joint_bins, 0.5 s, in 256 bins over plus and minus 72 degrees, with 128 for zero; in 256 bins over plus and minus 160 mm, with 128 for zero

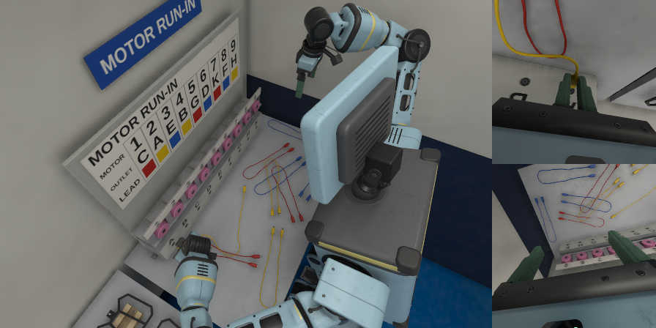R joints 9 134 44 98 137 -102 36, 382 -318 1292, 0 0 -100, 0 100 0, 110. L joints 105 53 -105 105 -129 57 -113, 568 285 859, 50 1 -87, 0 100 1, 12. Torso joints 444. Base. Camera 191 444 1910, 28 -49 -83, -87 -48 -1

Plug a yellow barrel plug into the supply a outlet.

128 128 128 128 128 128 128 255 130 126 125 124 130 125 127 0 128 128 128 128
